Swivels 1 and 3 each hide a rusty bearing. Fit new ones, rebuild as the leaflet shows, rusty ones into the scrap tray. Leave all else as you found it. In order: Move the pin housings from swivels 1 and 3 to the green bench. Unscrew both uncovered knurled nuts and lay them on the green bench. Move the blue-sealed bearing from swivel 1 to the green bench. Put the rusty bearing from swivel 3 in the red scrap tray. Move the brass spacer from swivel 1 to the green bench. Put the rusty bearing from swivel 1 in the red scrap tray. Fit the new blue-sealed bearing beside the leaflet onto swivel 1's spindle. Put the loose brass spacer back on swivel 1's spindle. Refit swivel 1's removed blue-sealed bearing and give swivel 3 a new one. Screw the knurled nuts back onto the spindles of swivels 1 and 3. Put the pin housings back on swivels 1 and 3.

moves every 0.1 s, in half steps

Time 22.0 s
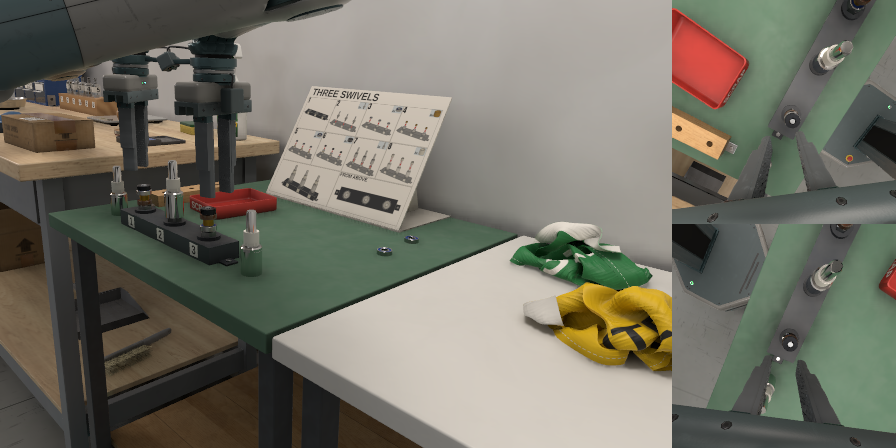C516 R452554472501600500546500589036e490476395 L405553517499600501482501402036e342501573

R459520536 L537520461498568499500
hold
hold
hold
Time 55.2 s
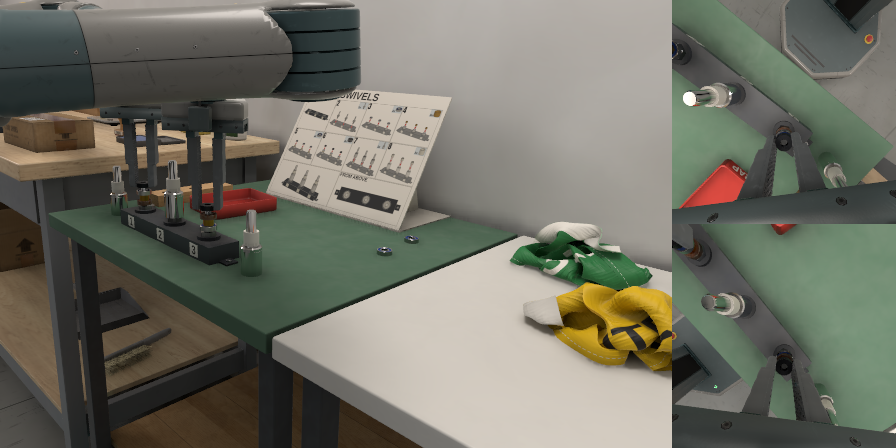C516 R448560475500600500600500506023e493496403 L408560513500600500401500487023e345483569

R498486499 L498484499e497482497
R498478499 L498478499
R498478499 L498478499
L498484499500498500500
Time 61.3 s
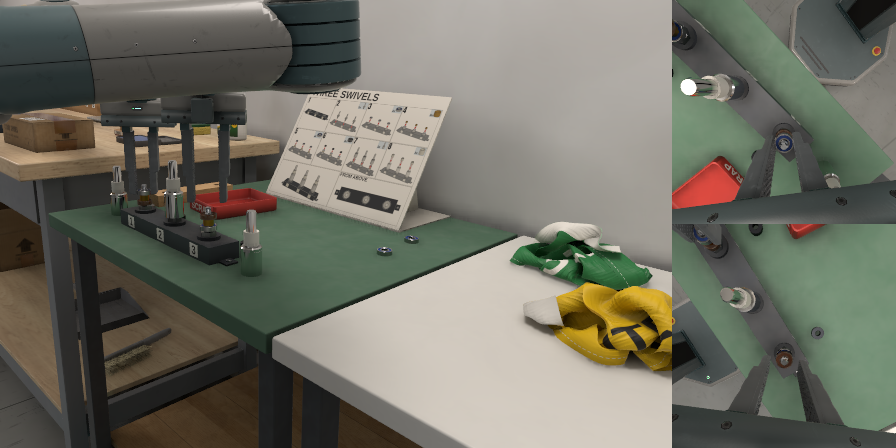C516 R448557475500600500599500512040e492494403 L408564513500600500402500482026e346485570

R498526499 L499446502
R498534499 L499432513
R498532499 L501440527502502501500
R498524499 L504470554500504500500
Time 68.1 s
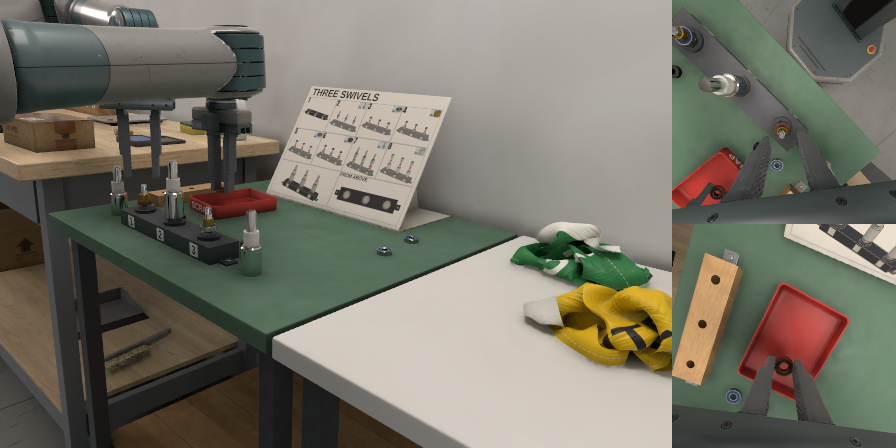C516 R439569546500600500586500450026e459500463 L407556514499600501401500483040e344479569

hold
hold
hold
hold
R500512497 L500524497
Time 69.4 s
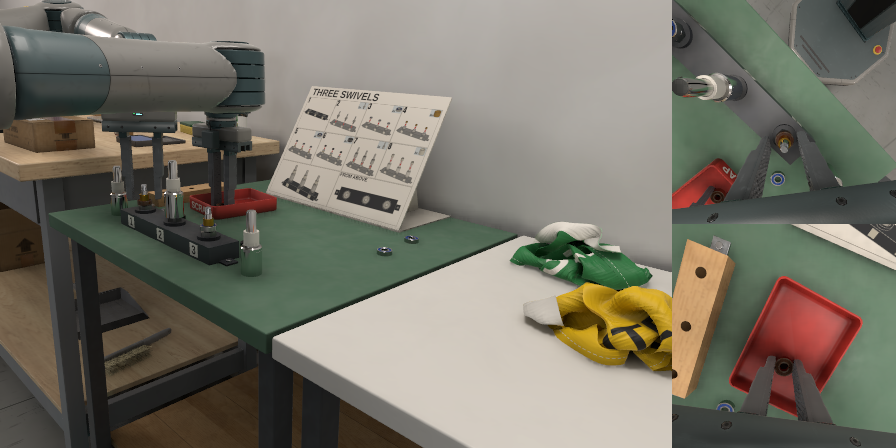C516 R439578546500600500586500450026e459506463 L408567513500600500402500482040e347485569

hold
hold
R500498497500502500514 L500498497501500498460
hold
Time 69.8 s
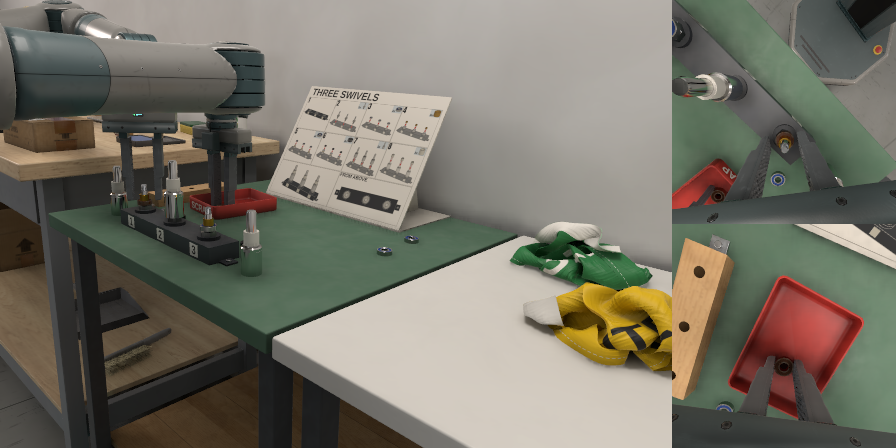C516 R439579546500600500586500450027e459507463 L408567513500600500402500482040e347486569

hold
hold
hold
hold
R500482497e497488503 L500482497
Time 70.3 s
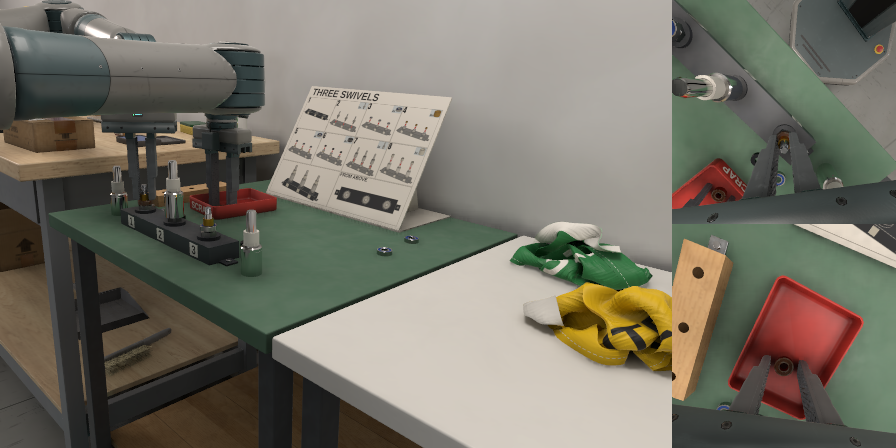C516 R439579546500600500586500449040e459507463 L408567513501600500402501482016e347486569

R501466496e497476503 L500464497e498490499
R509448492 L500444497e494466495
R523440486501502498500 L500436494e494460492
R556440475503506497500 L503444484500506500500
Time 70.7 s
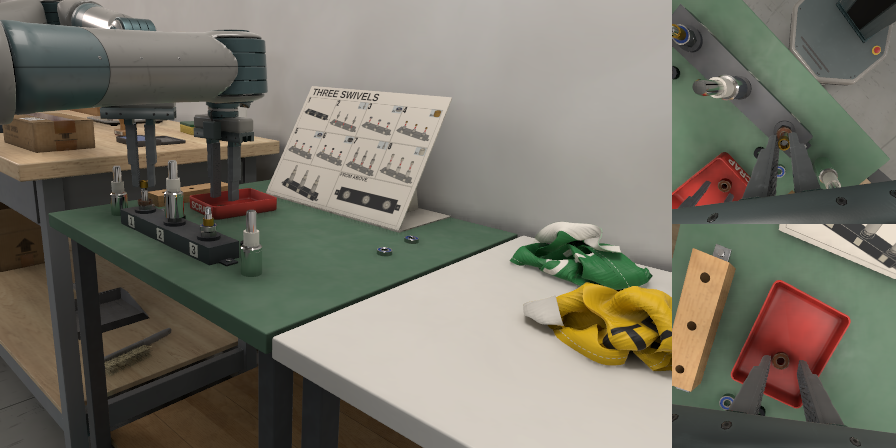C516 R440573546500600500586500449040e460502463 L408560513501600500402501482016e346481569

R589446461505510497500 L506460468499512502500
R614460451505514497500 L509484447500526503500
R629468445507516495500 L508504430502536501500
R633478444507516495500e559490429 L493526425500548500500
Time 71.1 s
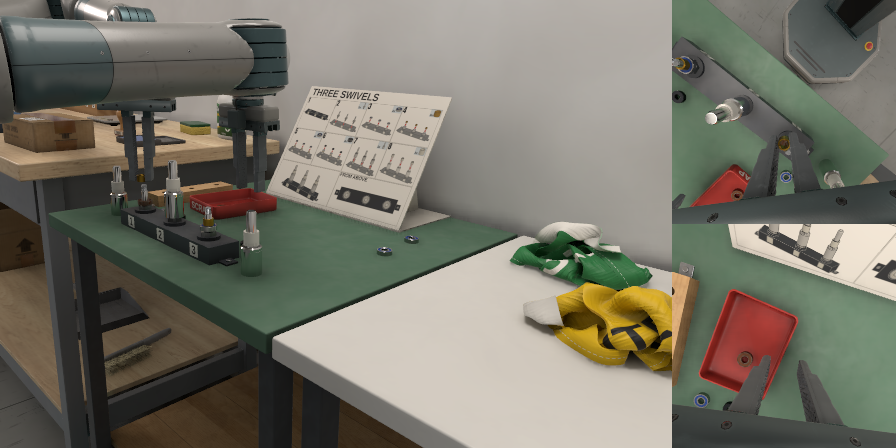C516 R456566540502600503582500443040e469499454 L410556507500600500400500493016e350478566

R635480442507516495500e556490427 L477544432500552500500
R635484442507516495500e550492433 L458556453498552499500
R635486442505516494500e545496433 L446562474500548500500
R636490443505516494500e539500436 L437566493500542500500
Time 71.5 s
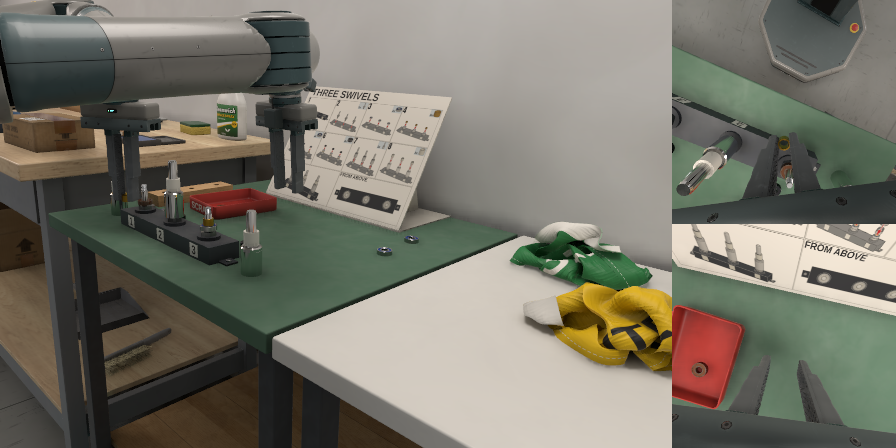C516 R479564530505600506577500436040e477497442 L404565499501600500403500523016e355483565

R636492444505516494500e535502438 L437566506500536500500
R636494444505516494500 L445560511499528502500
R636494444507516492500 L460550510499520502500
R635496442507516492500 L473538506500512500500
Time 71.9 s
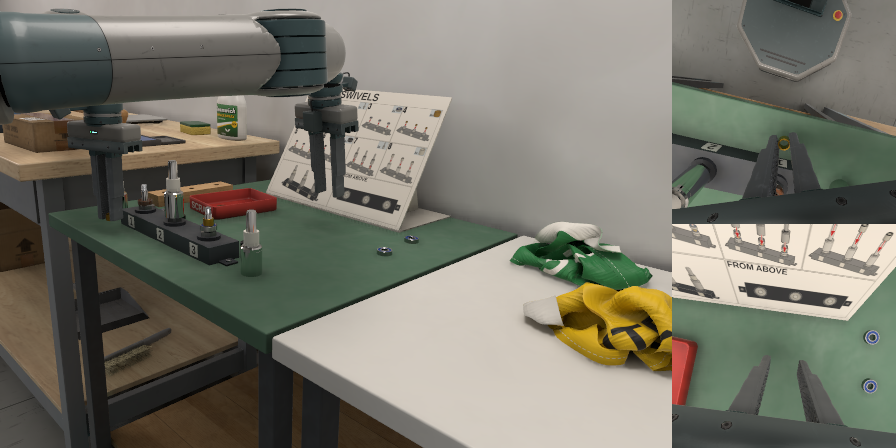C516 R498563523508599508572500430040e483497432 L397574500500600500407500536016e350490569

R636498441507516492500 L485530503
R636502441505516494500 L493524499
R635506442505516494500e512510474 L497520500
R635514442505516494500e508512478 L500516500
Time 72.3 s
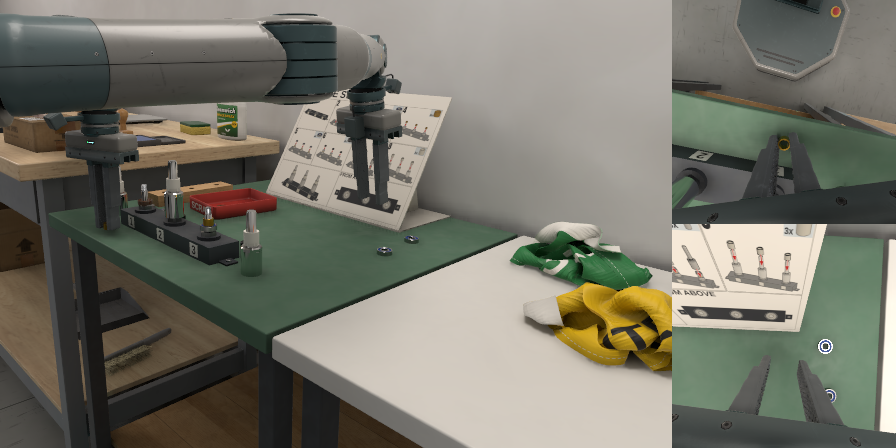C516 R519563514512599511565500424040e486499425 L395578500500600500408500539016e350493570

R629522445505516491500 L500512500
R605534456504512493500 L498506499
R572544469502508494500 L498502499500500500523
R538536483
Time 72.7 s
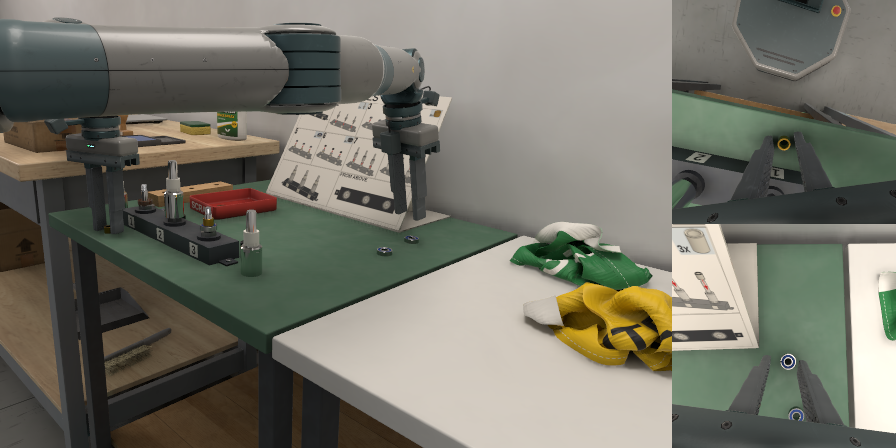C516 R538569507516598512560500420040e487501423 L395580500500600500408500539040e350495570

R516522490
hold
hold
hold
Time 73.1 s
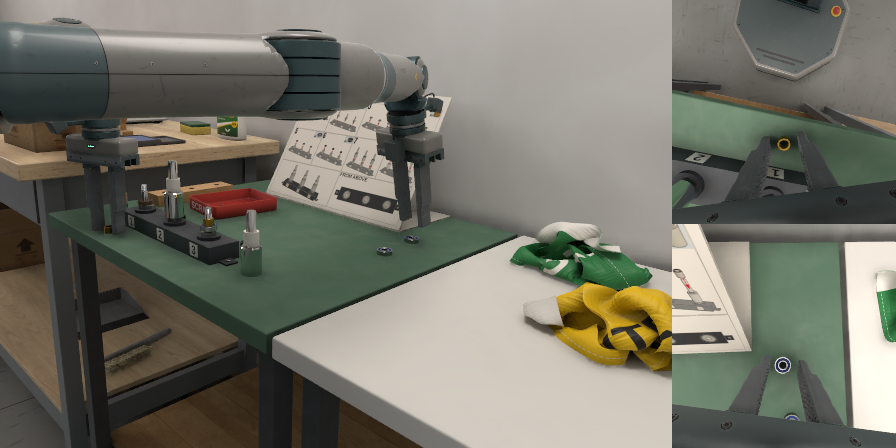C516 R539571506517598512559500420040e488503422 L395580500500600500408500539039e350495570

hold
hold
R496498499 L497498500
R494498500 L496498502
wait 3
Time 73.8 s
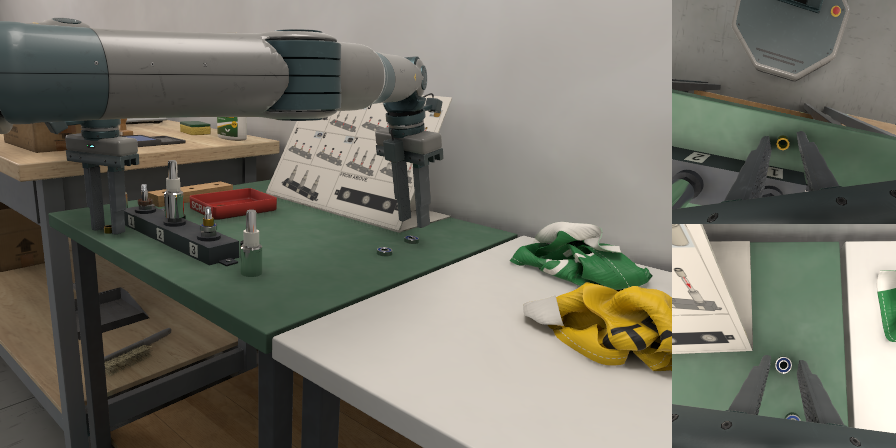C516 R539571506517598512559500419040e488503422 L395580501500600500408500539039e349495570

hold
L498482499
L501466498
L514448493500494500500
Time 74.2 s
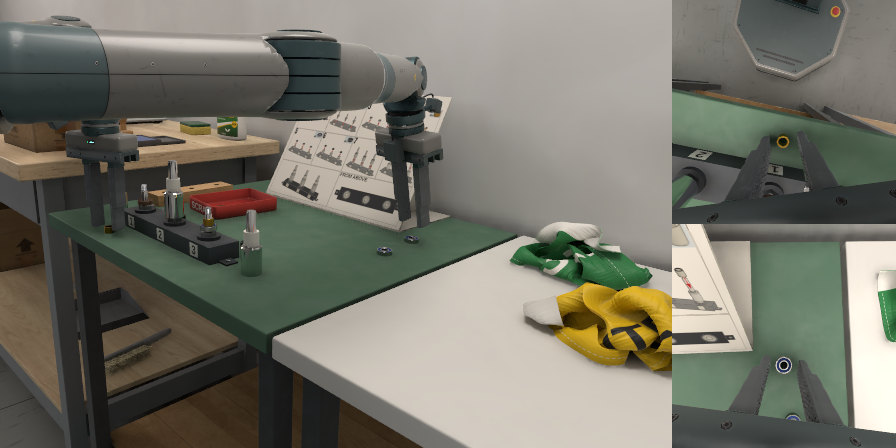C516 R539571506517598512559500419040e488503422 L395577501500600500408500539039e349494570

L529436488500486500500e519452484
L557420486500468500500
L577408493500452500500
L577406524500434500500
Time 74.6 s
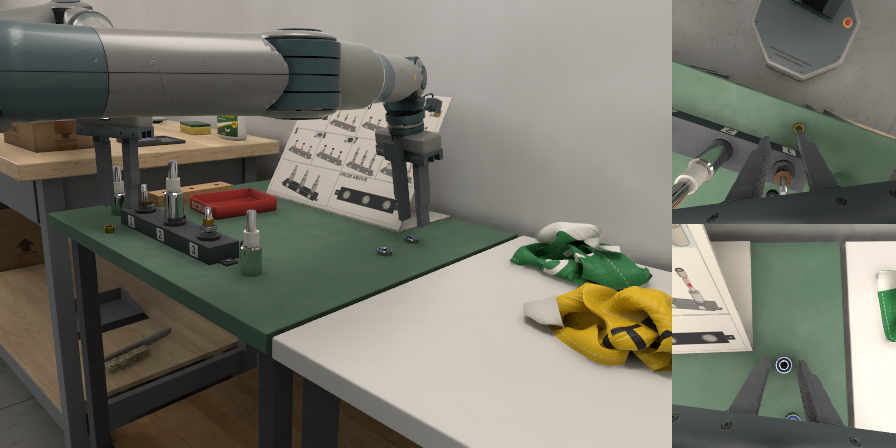C516 R539571506517598512559500419040e488503422 L404565499500600500403500523039e353485567

L560414560500424500500
L528444580500430500500
L504476581498444499500
L493510557500466500500
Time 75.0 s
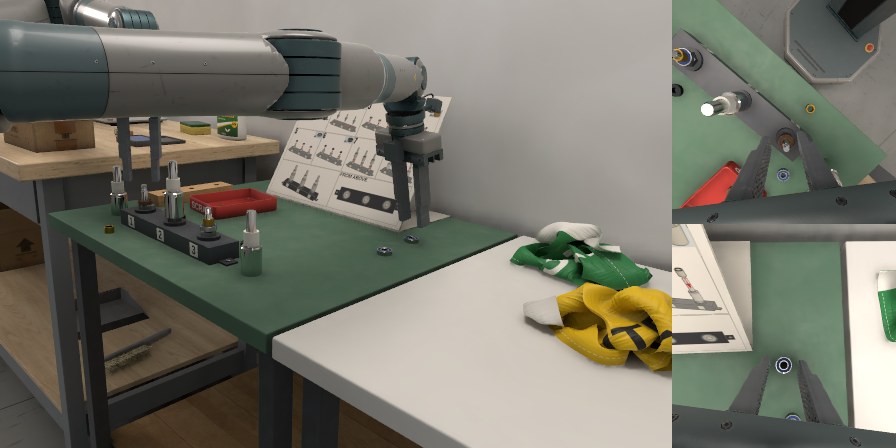C516 R539571506517598512559500419040e488503422 L409557510500600500401500487039e348479567

L492534533
L497548513
L497552503
L497546500501500498500
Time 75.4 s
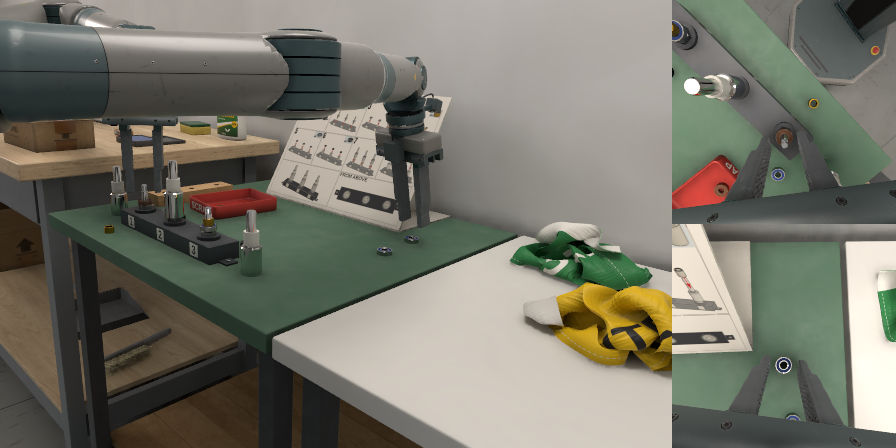C516 R539571506517598512559500419040e488503422 L408563513499600500402499482039e346483569

L497536497e507520501
L498526499
L498516499
L498510499
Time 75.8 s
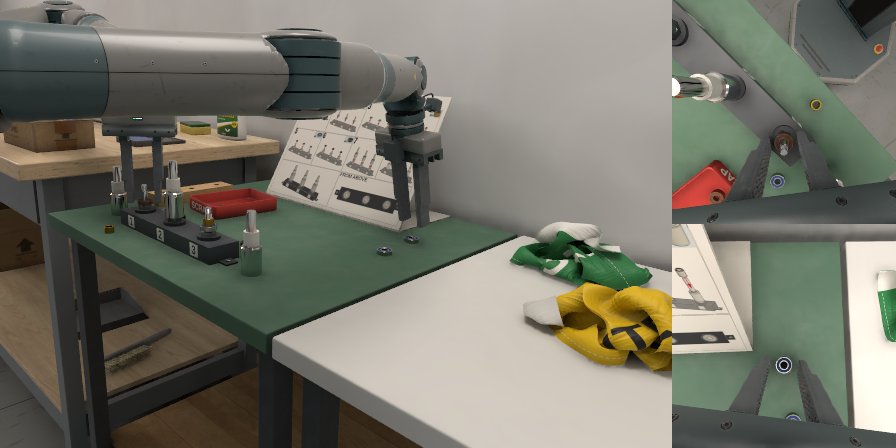C516 R539571506517598512559500419040e488503422 L408569513500600500402500482039e347486569

L498504499500500500461
hold
hold
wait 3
R497516497 L498480499
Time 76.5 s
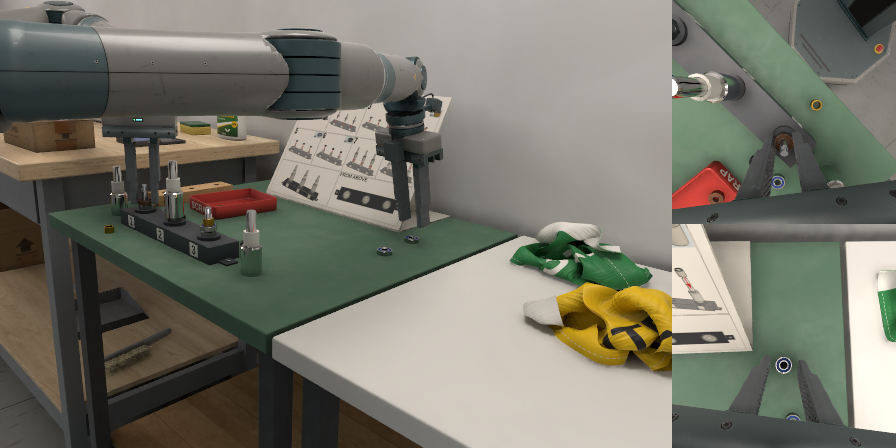C516 R539571506517598512559500419040e488503422 L408569513500600500402500482026e347486569

R497536497 L498460499
R498544496 L498434499
R498538496 L502424501
R497526497 L512436513500506500500
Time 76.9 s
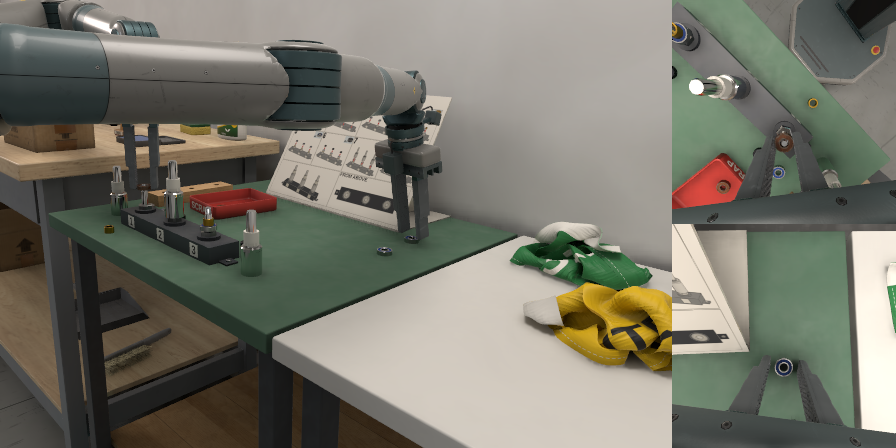C516 R539577506517598512559500419040e488506422 L408561513500600500402500482026e346482569

R497516497 L528456529500514500500
R498508499 L551482555500524500500
R498504499 L572500573500532500500e518518497
L586512587500538500500e529526494
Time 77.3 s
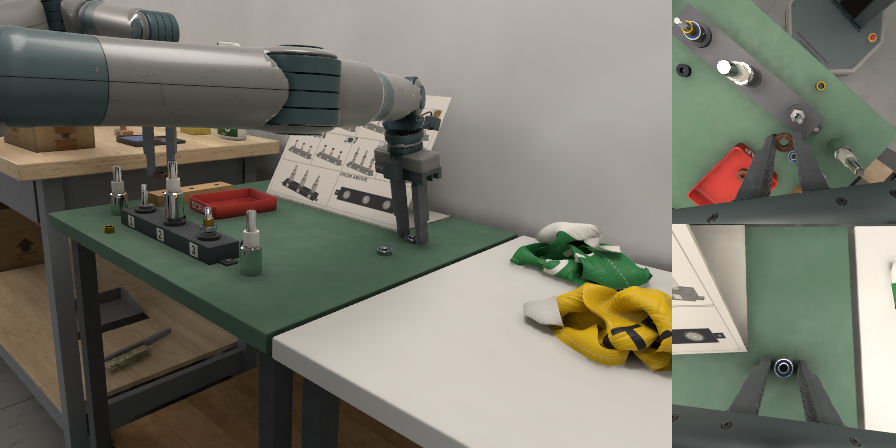C516 R539579506517598512559500419040e488508422 L415557520500600500400500492026e346481569

L592520593501542498500
L593522594501544498500
L592524596503544497500
L592526596503542497500
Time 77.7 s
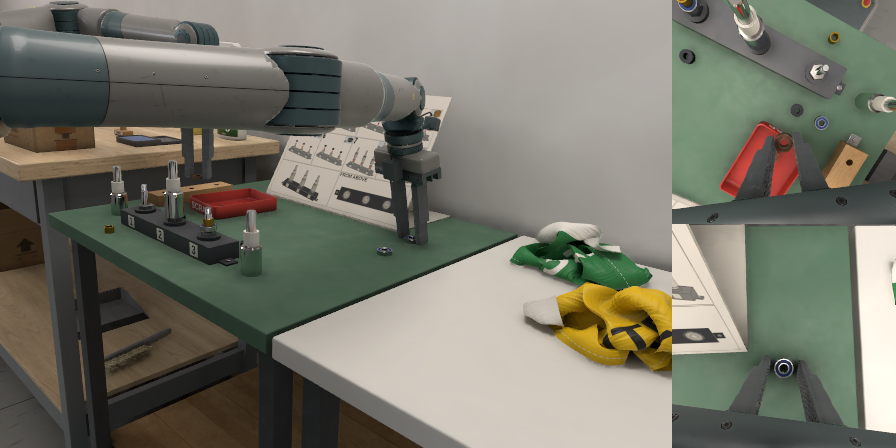C516 R539580506517598512559500419040e488508422 L431560536499600499402499518026e351486567

L592528596503542497500e557534478
L592530596501542498500
L590532591501542498500
L576534577503536497500
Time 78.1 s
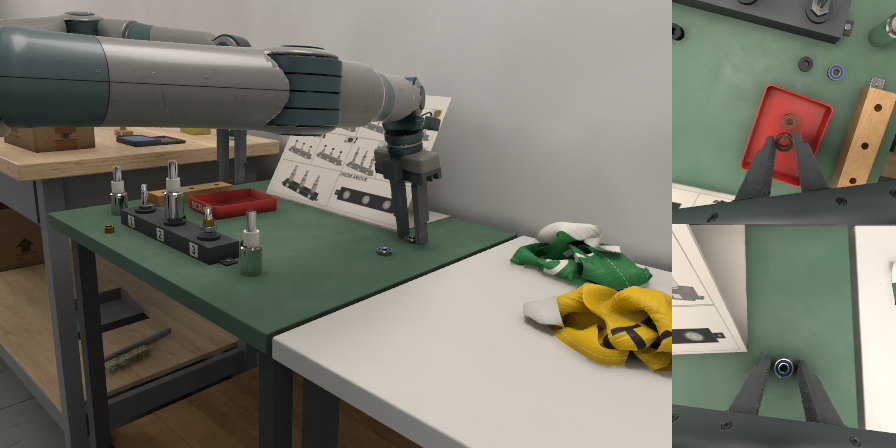C516 R539580506517598512559500419040e488508422 L446565550499600499408500539026e360491564

L558534561503528497500
L535526539
hold
hold
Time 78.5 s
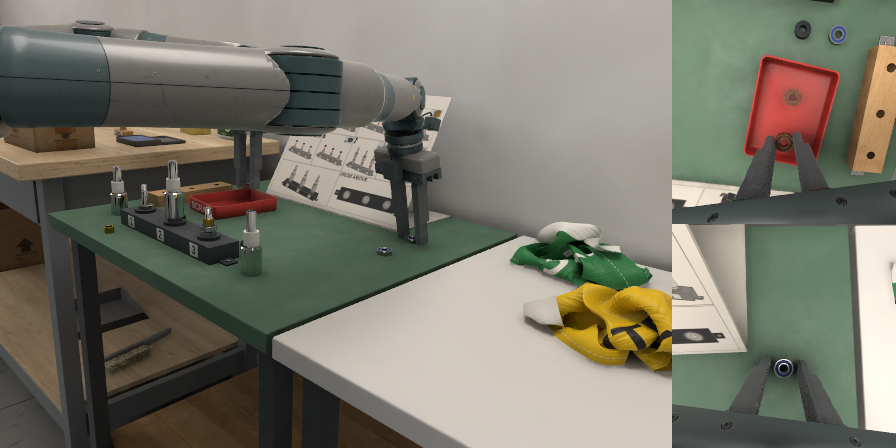C516 R539580506517598512559500419040e488508422 L451569557500600500412500547026e366496561

R497496500501502498460 L500500500
hold
R497498500
R498498499500500500500
hold
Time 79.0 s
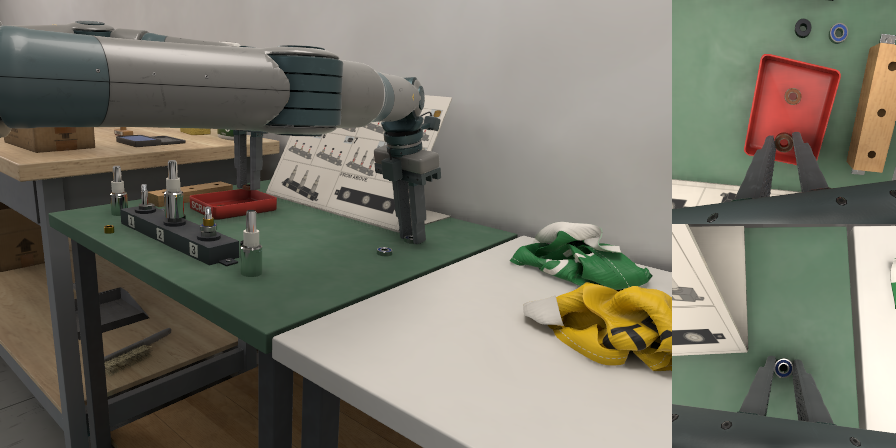C516 R539580506517598512559500419026e488508421 L452569557500600500412500548026e366496561

hold
R496498499
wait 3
R498482499 L496498499500502500500
R493468499 L493498496
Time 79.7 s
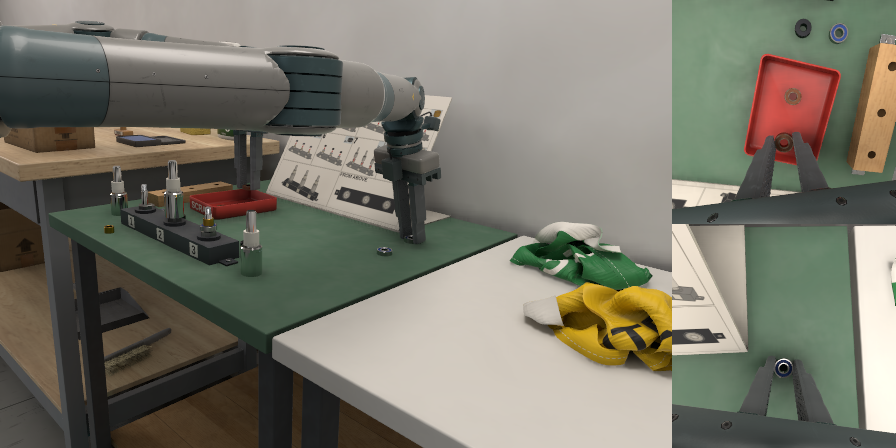C516 R539580506517598512559500419026e488508422 L452569557500600500412500548026e366496561

R476458500500498500500 L491498495
R449456501500496500500 L491500495
R412460503500492500500e509476474 L493510496
R380464507500488500500e511476469 L494526498
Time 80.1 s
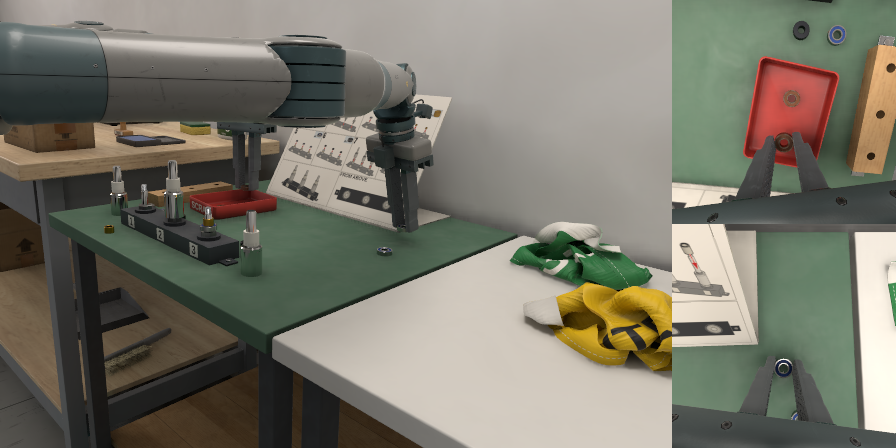C516 R533573506517598513560500420026e489504418 L451570556500600500413500548026e365496561

R359468507499486502500e508476470 L496538499
R347470508499484502500e504476483 L496544499
R345472508500486503500 L498540499
R343472507500486503500 L498532499
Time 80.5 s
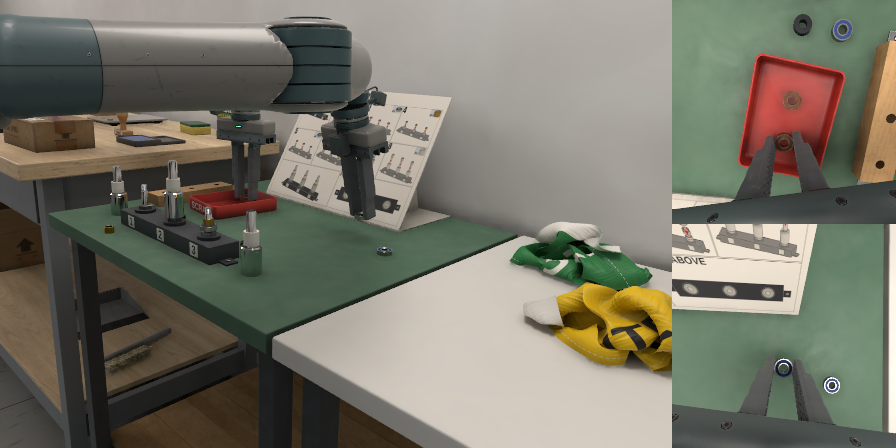C516 R512569508517598514566499425026e491500413 L451576556500600500413500548026e366500561

R343472507499486502500 L498520499
R343474507499484502500
R342474508499484502500 L498504499
R342474508499484502500e487482536
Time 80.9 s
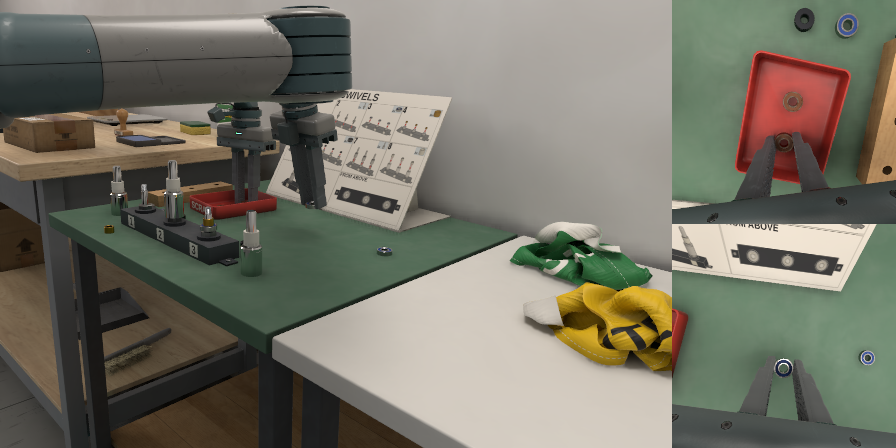C516 R488565509515598515572500430026e490497414 L451579556500600500413500548026e366501561

R342476508499484502500e483476544
R342476508499486502500
R342476508499486502500
R345476508499486502500
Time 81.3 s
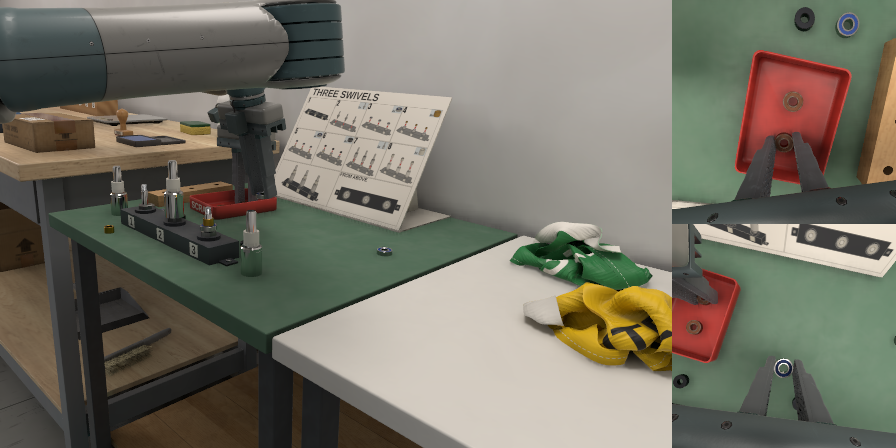C516 R464561511514598516577499436026e487493421 L451579556500600500413500549026e366501561

R345476508499484502500
R343478507500484503500
R343478507500484500500
R343478507500484500500
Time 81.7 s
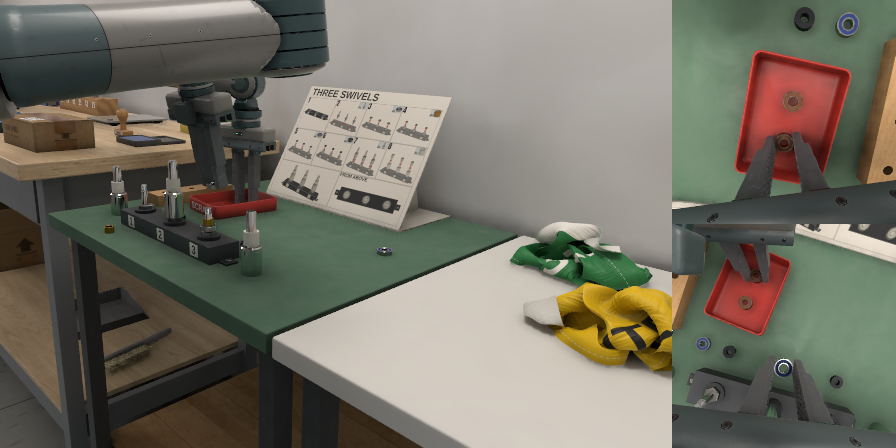C516 R440558512512598517582500443026e482490432 L451579556500600500413500549026e366501561

R345480508500486500500e445480588
R347482508499486502500e441480586
R366492505499488502500e443486578
R393498505499490502500 L498498499500500500514
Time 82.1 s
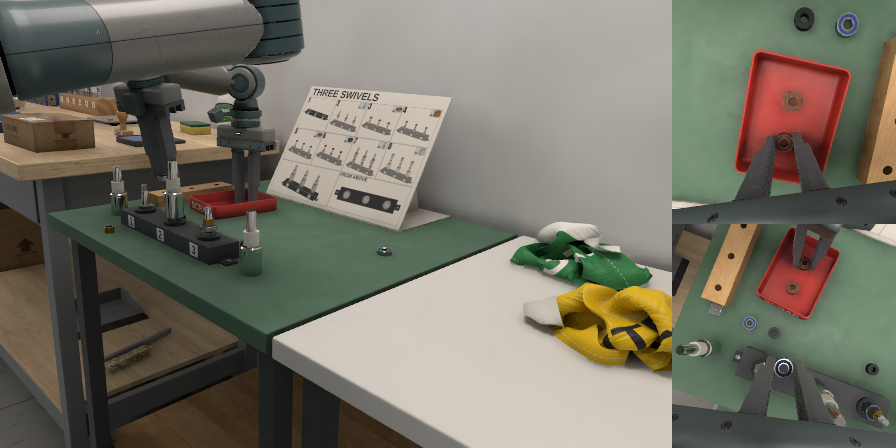C516 R417556514511598518586499449026e473487446 L451579556500600500413500549026e366501561

R432502502 L498498499
R463502500502496501500
hold
hold
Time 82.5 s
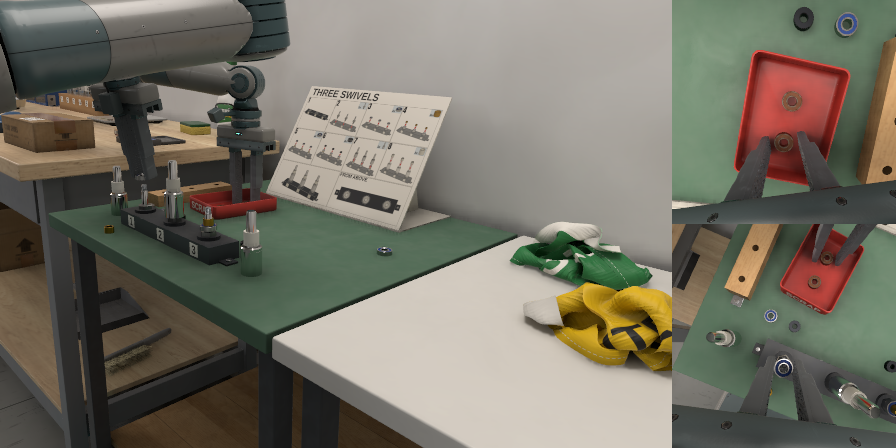C516 R408556514510598518587500451026e469486451 L451579556500600500413500549040e366501561

hold
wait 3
R501498498 L498498496
R503498497
hold
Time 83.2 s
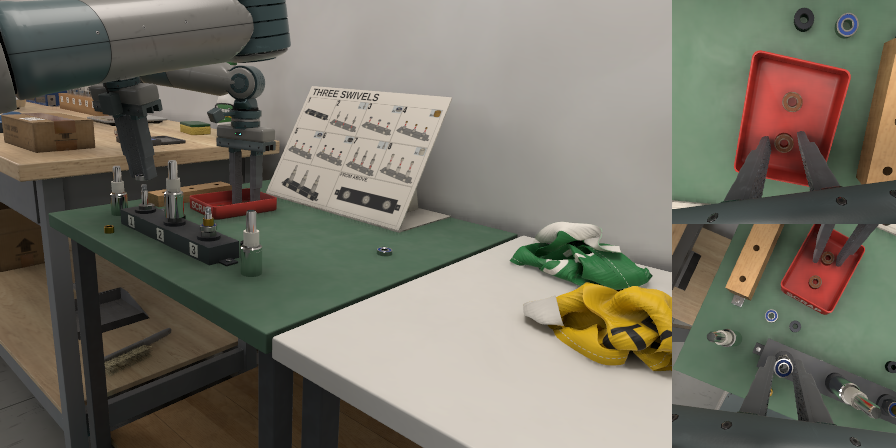C516 R408556514510598518588500452026e469486451 L450579556500600500413500549040e366501561

hold
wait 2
R498508499
R498520499
R498530499
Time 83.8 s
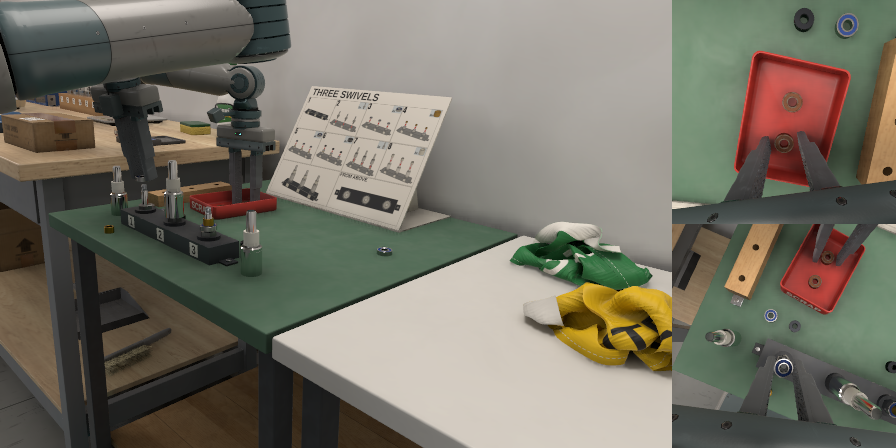C516 R408557514510598518588500452026e469487451 L450579556500600500413500549040e366501561

R500534497
R498536496
R500536497 L500496497
R500534497
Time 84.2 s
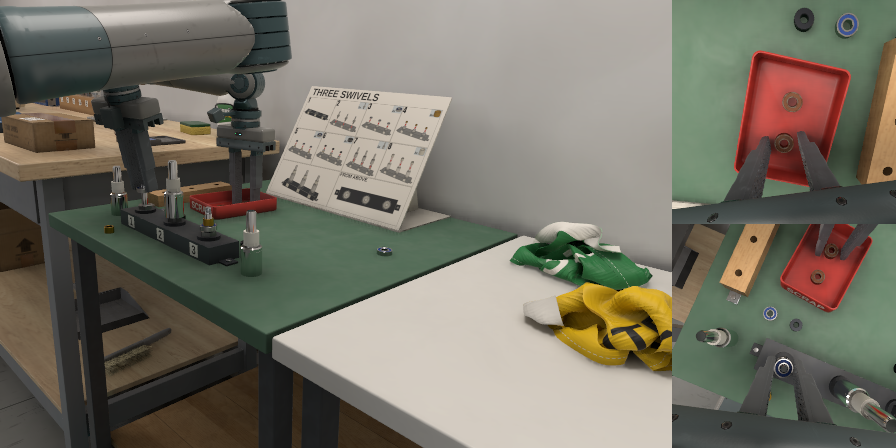C516 R408563514510598518588500452026e469491452 L450579556500600500413500549040e366501561

R500534497
R498526499
R498518499500500500513
R498508499
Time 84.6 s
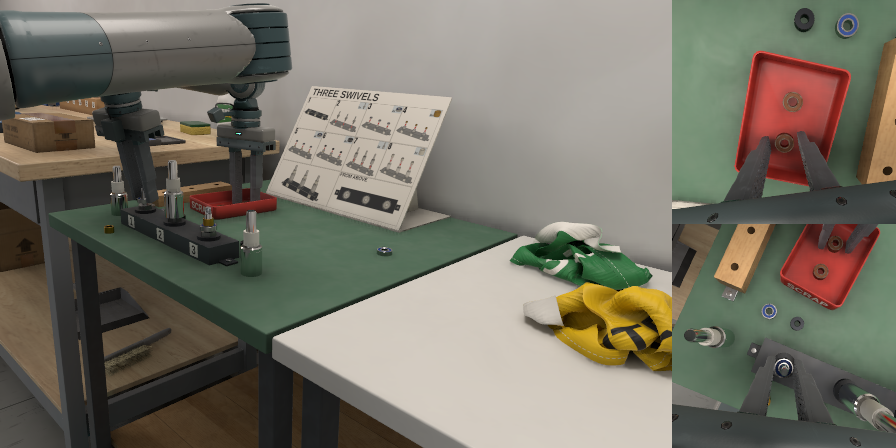C516 R408568514510598518588500452028e469494452 L451579556500600500413500548040e366501561

hold
hold
hold
hold
R500480497
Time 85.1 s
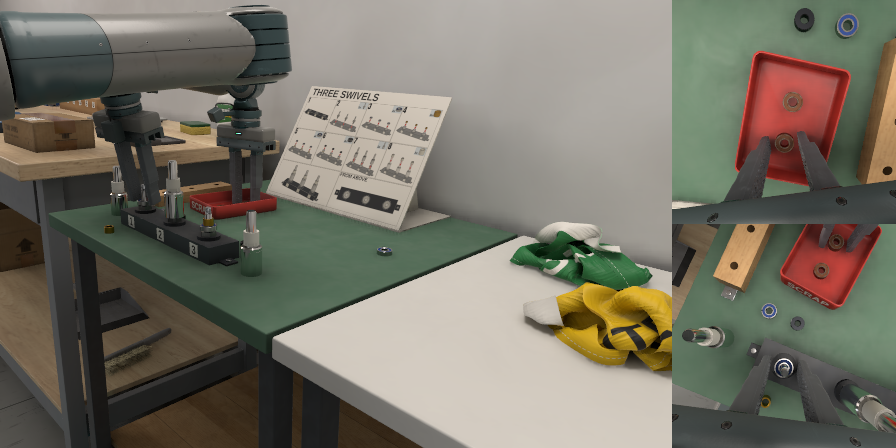C516 R408568514510598518588500452039e469495452 L451579556500600500413500549040e366501561

R500462497
R498438499
R501428496
R522438493499502502500
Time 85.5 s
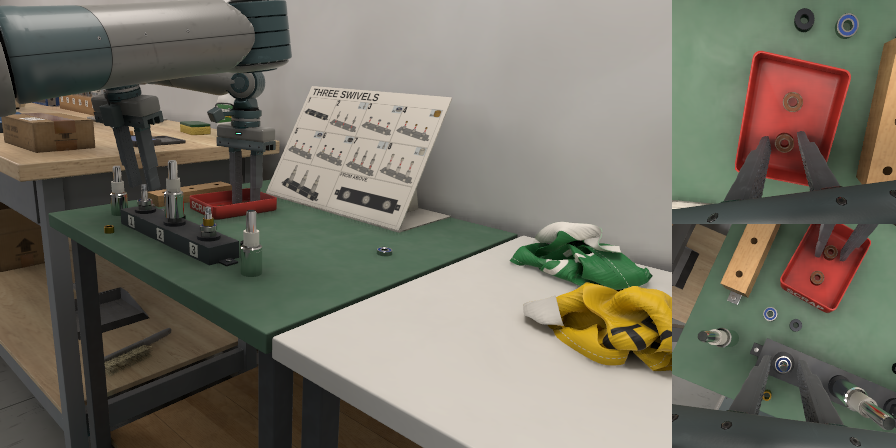C516 R409560514510598518588500452039e469490451 L451579556500600500413500549040e366501561

R550454485497504500500
R588474475496506502500
R620484469495508503500e559498414
R639492465493510505500
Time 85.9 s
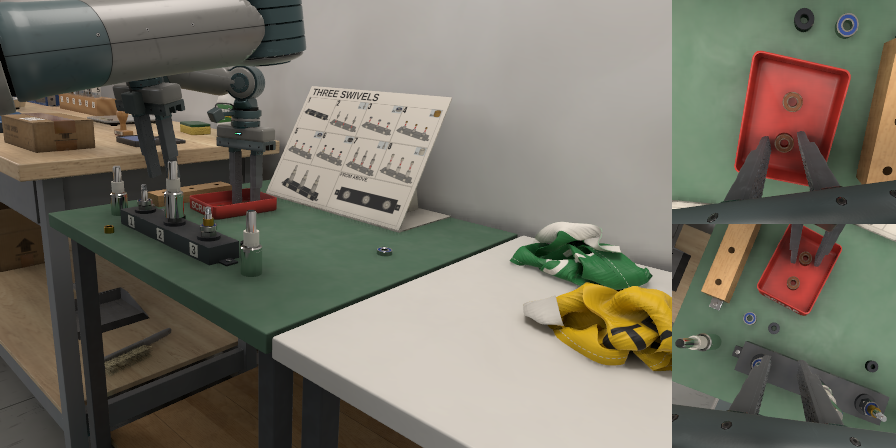C516 R422555511510598516586500449039e475487443 L451579556500600500413500549040e366501561

R648498461493512505500
R649504460495512503500
R649508460495512503500 L498498499
R650510461495512503500
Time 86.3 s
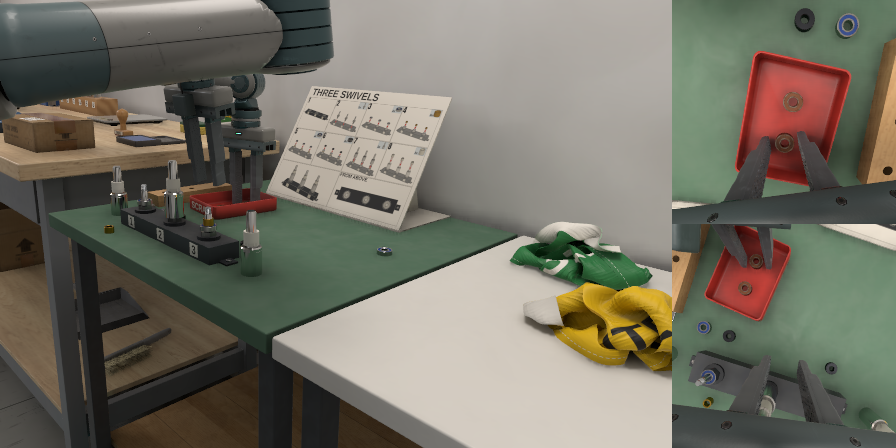C516 R445556505508599512583501444039e484490427 L451579556500600500413500549040e366501561

R650512461493512505500
R650514461492512503500e530518423
R650516461493512502500e524514433
R648518461495512503500
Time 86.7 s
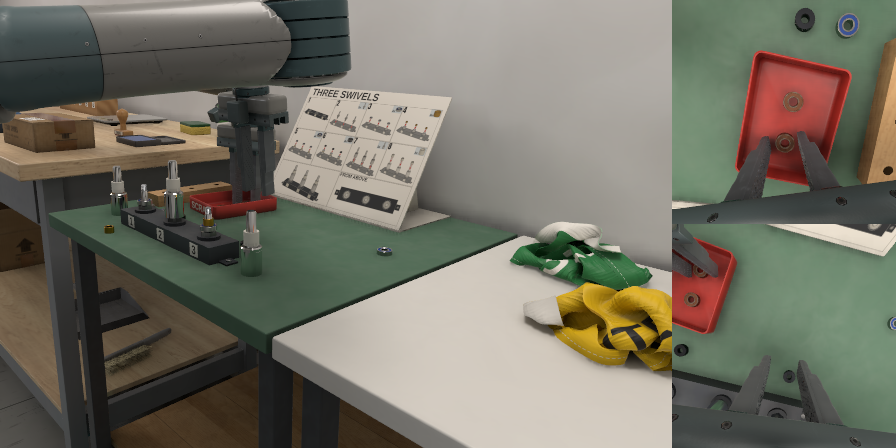C516 R466558500506599508579500439039e490493414 L451579556500600500413500549040e366501561

R648520461495510503500
R648522461495510503500
R648524461495510503500
R646526463495512503500
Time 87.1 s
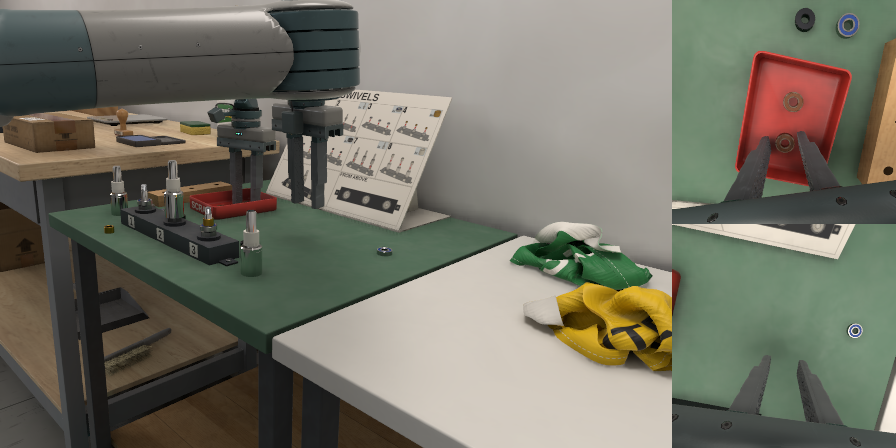C516 R489562494503600505576501435039e492496406 L451579556500600500413500549040e366501561

R645528464495512503500e504520490
R645532464495512503500e502522501
R642536464495510503500e498520509
R623536469496510502500
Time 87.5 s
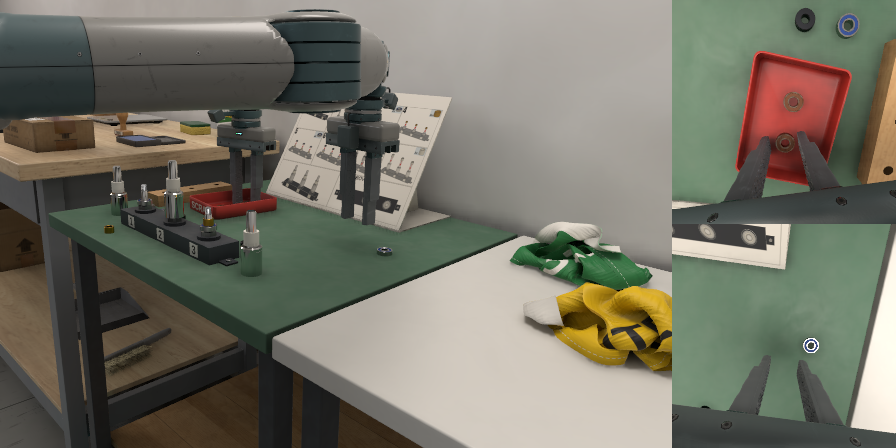C516 R514568488500600501571501430039e493499404 L451579556500600500413500549040e366501561

R596536475497508500500
R558524484
hold
R510502498
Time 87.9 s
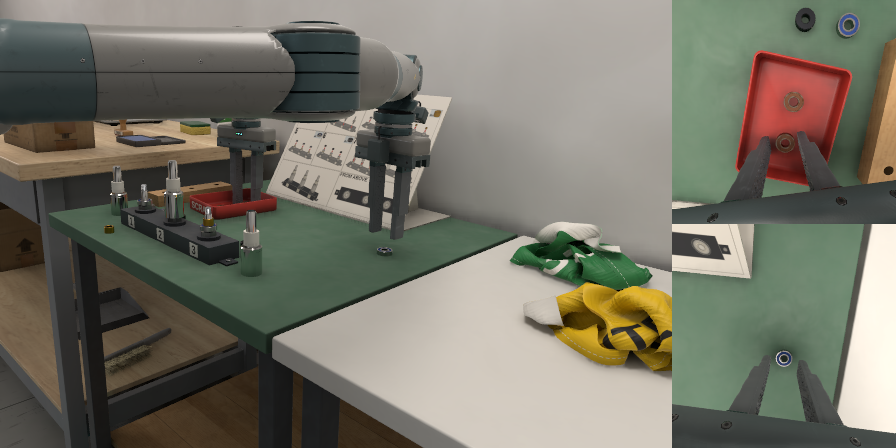C516 R524572486499600500569501428039e493502406 L451579556500600500413500549040e366502561

hold
hold
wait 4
R494496500
hold
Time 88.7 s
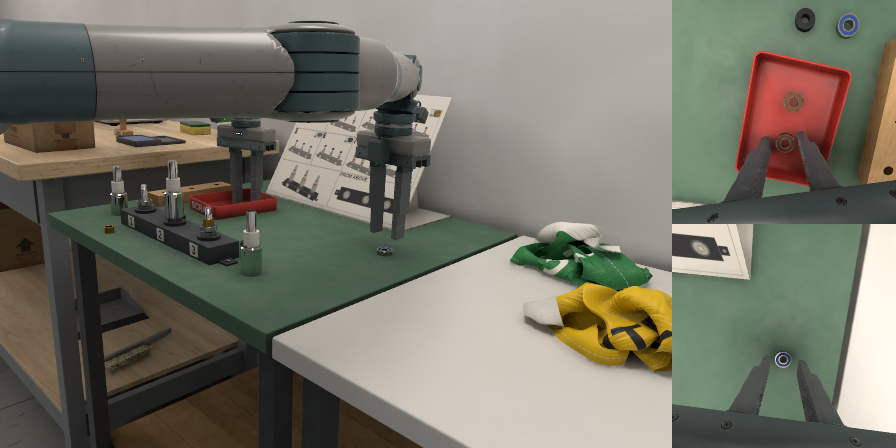C516 R524572486500600500569500428039e493502406 L451579556500600500413500549040e366502561

hold
hold
hold
L497482500e507486495
L497466497
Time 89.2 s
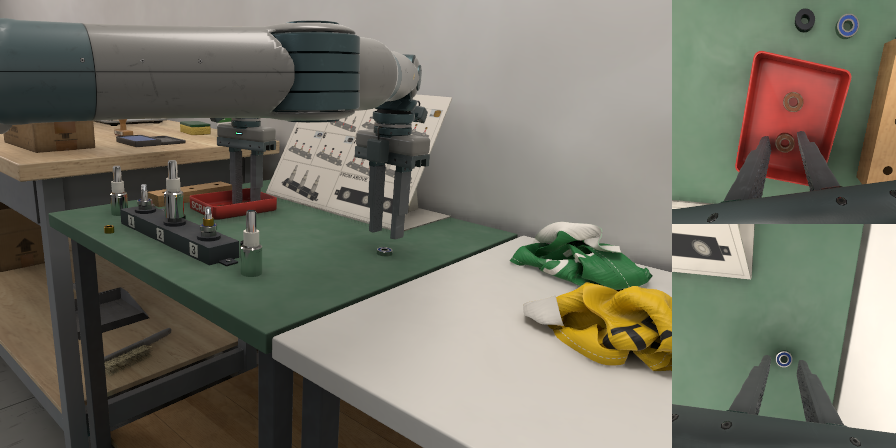C516 R524572486500600500569500428039e493502406 L451579556500600500413500548040e366501561

L494444489
L490432475
L479416450500498500500
L466408423500496500500
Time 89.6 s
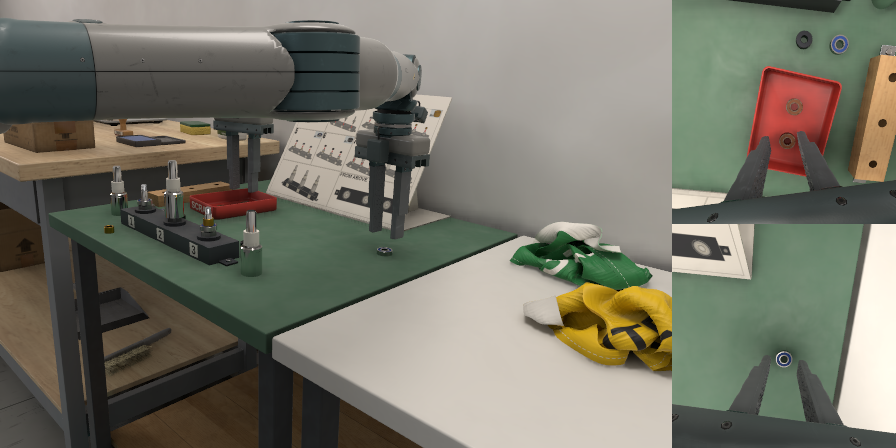C516 R524572486500600500569500428039e493502406 L450570553500600500412500548040e365495562

L453408401
L439416387500496500500e478444504
L429432380500496500500e475446505
L418446378499494502500
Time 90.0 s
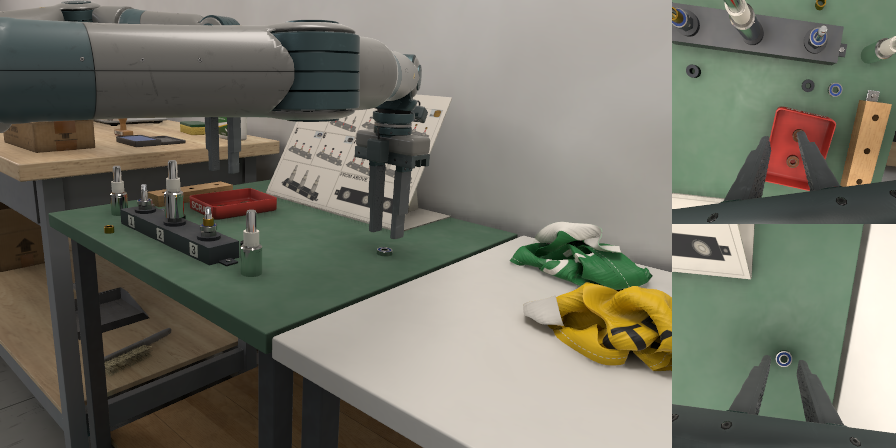C516 R524572486500600500569500428039e493502406 L441555535501600501411500546040e360486563

L405462381499494502500
L395476386499494502500
L386492390499494502500
L378508400499494502500e467488514
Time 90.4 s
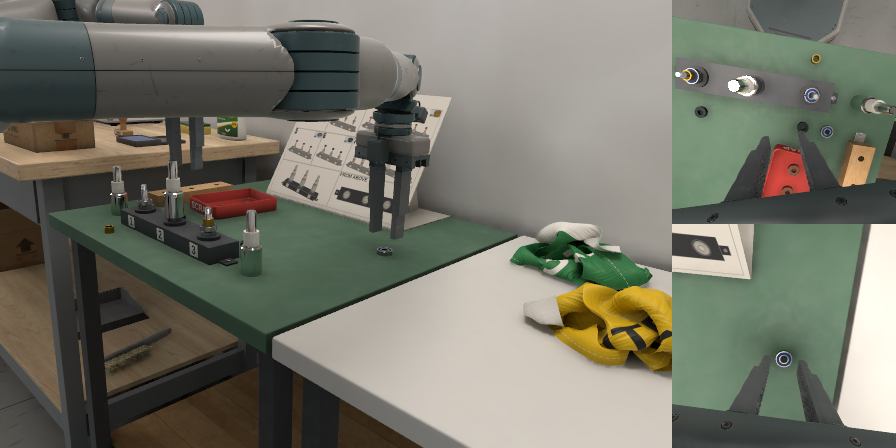C516 R524572486500600500569500428039e493502406 L428552519501600501410500544040e355480564

L373526408497494503500e467496517
L371542420
L373560432497496503500
L380576443499496502500
